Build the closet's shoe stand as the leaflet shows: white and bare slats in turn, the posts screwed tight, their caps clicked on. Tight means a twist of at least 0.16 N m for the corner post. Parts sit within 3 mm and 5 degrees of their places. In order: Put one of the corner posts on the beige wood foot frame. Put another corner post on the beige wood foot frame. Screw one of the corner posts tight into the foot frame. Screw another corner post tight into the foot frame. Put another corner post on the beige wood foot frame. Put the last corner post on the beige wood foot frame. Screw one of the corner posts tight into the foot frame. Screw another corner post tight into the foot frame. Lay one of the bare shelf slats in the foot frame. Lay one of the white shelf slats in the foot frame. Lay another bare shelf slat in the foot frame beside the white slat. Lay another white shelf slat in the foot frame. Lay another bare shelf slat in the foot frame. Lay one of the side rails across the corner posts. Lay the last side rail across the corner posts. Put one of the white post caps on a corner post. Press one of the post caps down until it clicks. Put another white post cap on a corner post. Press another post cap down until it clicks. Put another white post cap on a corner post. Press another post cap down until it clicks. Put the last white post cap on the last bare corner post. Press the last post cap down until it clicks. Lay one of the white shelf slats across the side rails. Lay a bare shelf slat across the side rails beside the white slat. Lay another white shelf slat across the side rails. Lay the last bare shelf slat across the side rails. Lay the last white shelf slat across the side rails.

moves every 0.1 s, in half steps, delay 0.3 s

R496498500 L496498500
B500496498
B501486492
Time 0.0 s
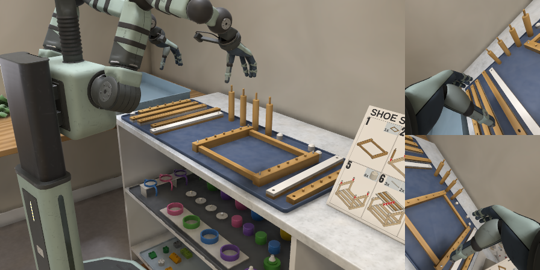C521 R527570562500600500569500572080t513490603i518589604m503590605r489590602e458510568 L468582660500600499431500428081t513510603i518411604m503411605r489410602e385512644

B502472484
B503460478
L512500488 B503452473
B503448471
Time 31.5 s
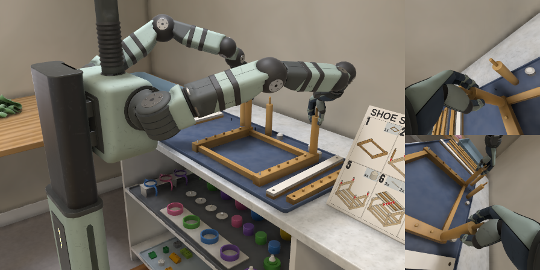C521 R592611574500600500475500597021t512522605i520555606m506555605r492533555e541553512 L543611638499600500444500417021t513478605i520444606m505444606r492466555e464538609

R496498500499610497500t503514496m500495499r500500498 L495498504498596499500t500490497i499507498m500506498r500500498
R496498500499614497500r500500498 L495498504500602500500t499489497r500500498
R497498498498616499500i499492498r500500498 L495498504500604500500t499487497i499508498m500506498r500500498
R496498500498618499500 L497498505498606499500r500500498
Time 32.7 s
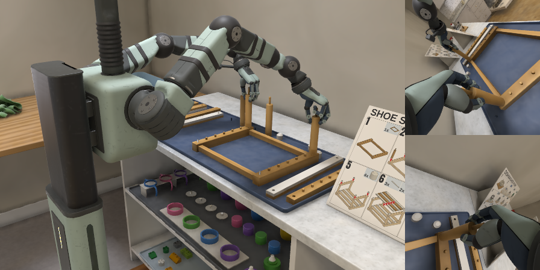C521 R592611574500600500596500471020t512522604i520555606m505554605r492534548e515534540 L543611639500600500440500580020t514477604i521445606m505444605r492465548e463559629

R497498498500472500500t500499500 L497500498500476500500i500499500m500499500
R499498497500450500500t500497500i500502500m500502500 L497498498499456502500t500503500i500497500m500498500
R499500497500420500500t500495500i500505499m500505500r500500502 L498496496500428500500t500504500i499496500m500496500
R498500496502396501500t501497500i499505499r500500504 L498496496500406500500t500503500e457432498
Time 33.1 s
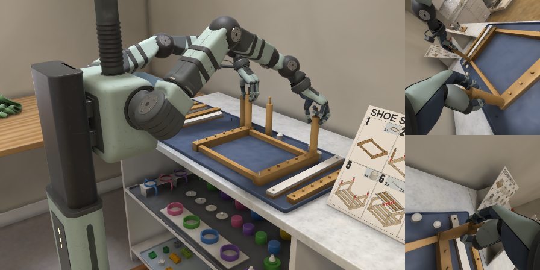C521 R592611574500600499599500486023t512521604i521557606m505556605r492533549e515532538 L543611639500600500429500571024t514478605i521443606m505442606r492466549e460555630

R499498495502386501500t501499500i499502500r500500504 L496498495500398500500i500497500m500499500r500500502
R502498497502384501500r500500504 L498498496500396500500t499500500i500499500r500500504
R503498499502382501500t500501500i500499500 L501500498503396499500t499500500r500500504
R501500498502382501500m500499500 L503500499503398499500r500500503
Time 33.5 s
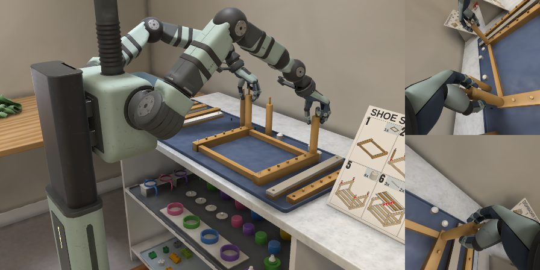C521 R591611574500600500587500549031t513517604i520562605m505561605r492533553e521527522 L542611639500600499402500518030t514482605i520439606m505439606r492466550e452540630

R500500500500384500500 L501498498500398500500
R498500499500386500500 L500498496500400500500r500500501
R498500496500406500500e560620500 L498500496501416498500r500500501
R500500493500430500500t500501500i500499500m500499500 L498500496500436500500t500499500i500503500m500502500r500500501
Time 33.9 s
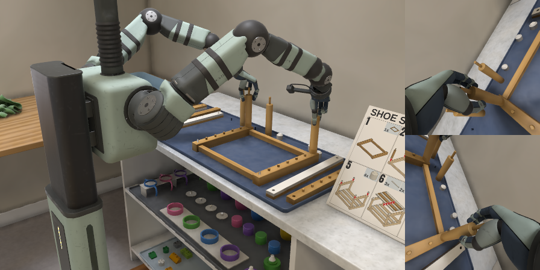C521 R592610575500600500517500598029t513518604i520560605m505560605r492533555e534538512 L542611639500600500418500443030t513482605i520439606m505439606r492467554e457535618

R495498497499460502500t500504500i500495500m500495500 L497498498500464500500t500495500i500507500m500505500
Rt500505500m500495500 L496500500i500507500m500506500
R491496499500502500500t500505500i500499500m500495500 L494500499500502500500t500495500i500503499m500501499
R492498498500508500500t500504500i500501500m500499500 L495500497500508500500t499500500i500504499m500502499
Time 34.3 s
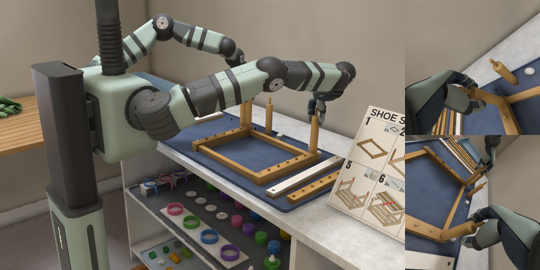C521 R593611574500600500463500593025t513520604i520559606m505557606r492533555e543559514 L543611638500600501454501411025t513479605i520442606m505441606r492467555e466539607

R495498497500526500500t500502499i499497499m500498499 L495498497500524500500t500496499i499506499m500504499
R494498499500548500500t501506498i499494499m500495498r500501499 L497498498500544500500t500491497i499509498m500507498r500500498
R493496500501572498500t501510497i499491498m500492497r500500497 L496498500499566502500t501489496i498510497m500508497
R493496500501594498500t502511497 L495498501499584502500t501489497r500500497e450494570
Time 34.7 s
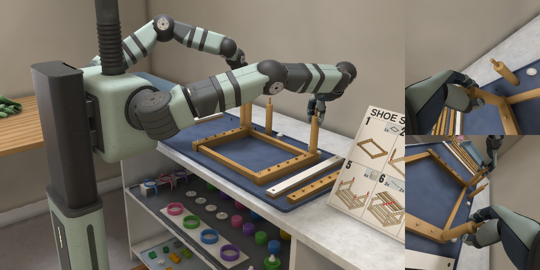C521 R593611574499600500477500597021t512523604i520558605m505556606r492533555e542555513 L543611638500600501443501418021t513476604i520444606m505442606r492467555e465538608

R494496499498608499500t503512497r500500498 L495498501498596499500i499508498m500506498
R497498498498614499500r500500498 L495498501498604499500i499507498r500500498
R496498500499616497500r500500498 L496498502500606500500r500500498
R496498500499618497500r500500498 L499498502500608500500t500489497r500500498
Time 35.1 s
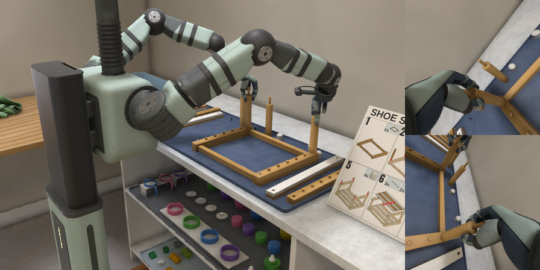C521 R592611574499600500546501589019t511523604i520556605m505554605r492534552e530534514 L542611638499600500405500468019t513476604i520445606m505444605r492466552e454535622

R497498501498618499500 L499498502498606499500
R497496501498620499500r500501498 L497498501498606499500r500499498
R496496502499604497500 L497498501501592498500
R496496502502578497500i499494499m500496499r500501498 L497498501501572498500
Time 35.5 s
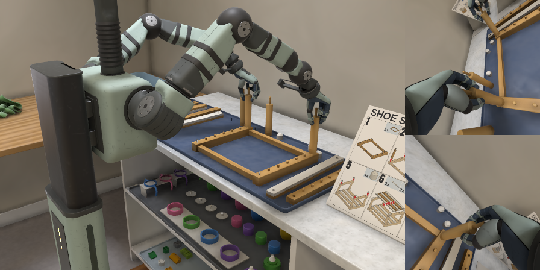C521 R592611574499600500595501532019t512523604i520556605m505554605r492534550e518527527 L542611639499600500407499536019t514476604i520445606m505444605r492466550e453543630

R496496500501548498500t501506499i499497500m500498500r500499500 L497498498500544500500t500495499i500503499m500502499
Rt500499500i500499500m500500499r500499501 Lt500501500i500501500m500499500r500501501
R497498498500500500500i500500499m500500499 L494498494500500500500i500499500
R497498498500494500500t500499500i500501500m500501500 L494498494500494500500m500499500
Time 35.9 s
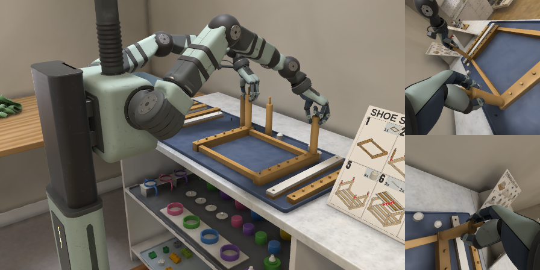C521 R592611574500600500596500473019t512523604i520557606m505554605r492534548e514534540 L543611639500600500439500579020t514477604i520445606m505444605r492465548e463559629

R498498499500480500500t500499500i500501500m500501500 L495498497500480500500t500501500i500499500m500499500
R498498499500458500500t500498500i500501500m500502500 L497500498500460500500t500501500i500498500m500498500
R499498497500430500500t500497500i500503500m500504500 L498498496500436500500t500503500i500496500m500497500
R498498496500402500500i500502500 L498496496500414500500r500500501
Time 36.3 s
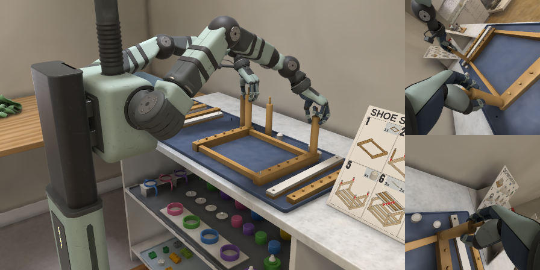C521 R592611574500600500598500478023t512522604i521558606m505555605r492534549e515533539 L542611639500600500434500575023t513479604i520444606m505442605r492466549e461556630

R498498496500388500500r500500501 L498496496501400498500i500497500m500499500r500500503e464438491
R499500497502382501500m500502500r500500503 L498498496501394498500t499501500r500500504
R501500498502382501500m500501500r500500503 L499500497500396500500r500500504
R503500499502382501500 L501500498500396500500
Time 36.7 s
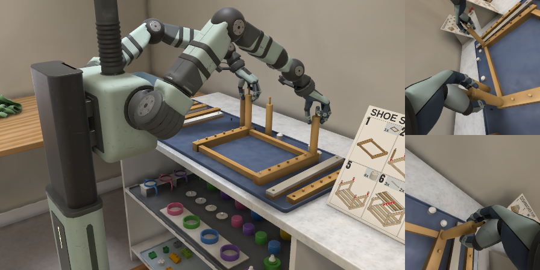C521 R591611574500600499590500543028t512519604i521561606m505559605r492534550e519527525 L542611639500600500403500524029t513481604i520440606m505439605r492467550e452541630

R500500500501384503500 L501498498500398500500
R497500501499386502500i499500500r500500502 L499498497500400500500
R497500498500398500500e564620493 L499498497503410499500
R499500495500420500500r500500502 L498500496500430500500
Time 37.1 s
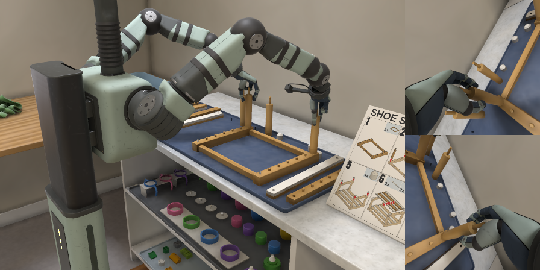C521 R592611575500600500524500597029t512519604i521561606m505560605r492534552e533537513 L542611639500600499415499448030t513481604i520439606m505439605r492467554e456535619

R497496494500450500500 L498500496500454500500
R493498496r500500501
R491498499500496500500 L494498499500496500500
Ri500499499
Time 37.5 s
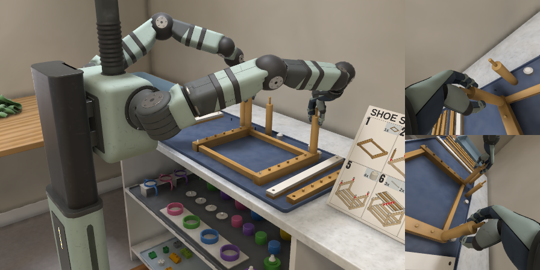C521 R593611574500600500464500593029t512519604i520561606m505560605r492534555e543558514 L543611638500600500453500412030t513481604i520439606m505439605r492467554e466539607

R494498499
R496498500t500503500i500496500 Lt500497500i499502500r500500501
R494498503500502500500t500505500 L498498503500502500500t500495500
R493498505500504500500i500501500 L495498504500504500500
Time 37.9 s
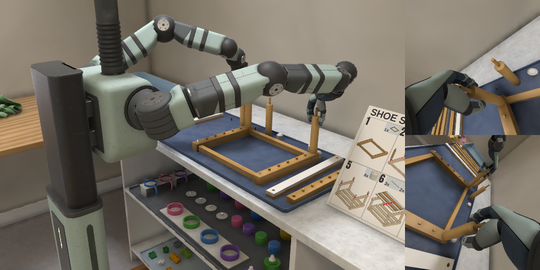C521 R592611574500600500463500593029t512519604i520560605m505561605r492534555e543559514 L543611638500600500455500411030t513481604i521439606m505439605r492467554e467539606

R492498502500506500500t500504500 L495498504500506500500t500496500
R493498500500518500500t500501500i500498500m500499500 L496498502500518500500t500501500i500502500
R496498502500540500500t501505498i500494499m500497499r500500499 L496498502500536500500t500497499i500504499m500503499
R495498504500566500500t501510497i499492499m500495498r500500497 L495498504500558500500t501492498i500506499m500505499r500500498
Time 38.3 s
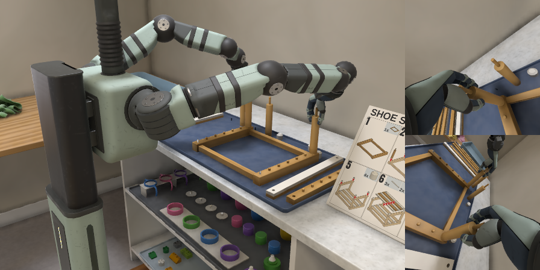C521 R592611575500600500465500594025t512523604i520560605m505560605r492534555e543558514 L543611639500600500452500412024t513477604i520440606m505439605r492467555e466539607

R495498504501592498500t502512497m500495499 L495500504498582499500t501490498i500506499m500505499e450492570
R496496502499608497500i499495499m500496499 L494498506498596499500t500489497i499506499m500505499r500500497
R497498501498614499500t503512497i499494499r500500498 L496498507498602499500
R500498500498616499500m500496499r500500498 L499500506500604500500t499489496i499506498m500505498r500500498
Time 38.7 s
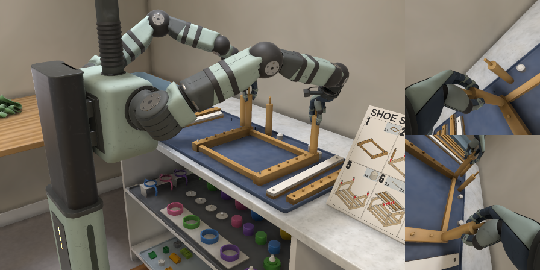C521 R592611575499600501512500599020t511524604i520556605m505557604r492534553e535540512 L543611639499600500420499440020t514475604i520444605m505442605r492467554e458535617

R498498499499618497500i499493498r500500498 L501500503501606498500r500500498
R498498499499616497500r500500498 L499500502501606498500t498489497r500500498
R498498499498614499500 L496498502500604500500
R497498501500606500500r500501498 L497498501500594500500r500500498
